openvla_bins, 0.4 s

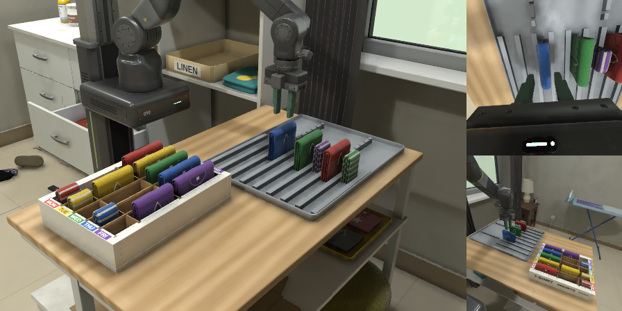R 140 -124 1334, -1 89 45, 75 30 -59, 34. Base. Camera 638, 1 -89 -45

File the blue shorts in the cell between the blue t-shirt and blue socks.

129 161 144 128 128 128 79 128 128 128
